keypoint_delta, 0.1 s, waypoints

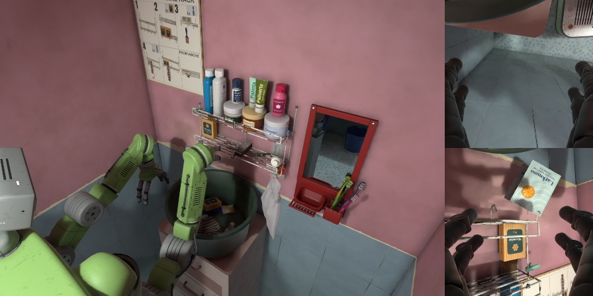R -82 637 878, 0 53 85, -100 -1 0, 95, tips 19 -56 147, 18 55 147, -18 55 147, -18 -55 147. L -316 852 888, 2 100 1, -48 2 -88, 126, tips 18 74 147, 18 -74 147, -18 -74 147, -18 74 147. Base. Camera 2055, -1 57 82, 100 1 0

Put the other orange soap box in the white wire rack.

R493517505505516488497534475t500501500i500500500m500500500r500500500 L501501502498499499500501498
